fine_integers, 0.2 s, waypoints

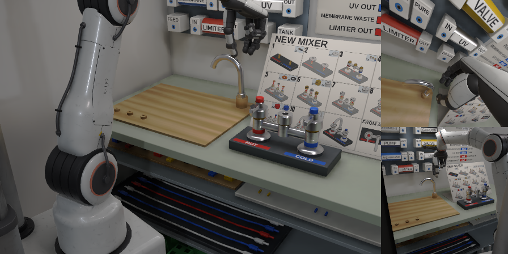R 726 155 211, -1 0 -100, 99 -11 -1, 36, tips 22 37 177, 34 94 178, 9 95 178, -14 57 94, -30 56 84. Base. Camera -274 -738 587, 59 68 -43, 74 -67 -4
72564,15544,21125,-23308,-20925,73,3581,2172,3713,17659,3375,9393,17830,938,9456,17812,-1407,5721,9406,-3037,5579,8433,0,0,0

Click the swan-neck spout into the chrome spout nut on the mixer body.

73775,16494,21100,-23932,-20380,12,3348,2163,3857,17631,3375,9393,17730,838,9456,17812,-1391,5723,9456,-2991,5593,8432,-2,1,0
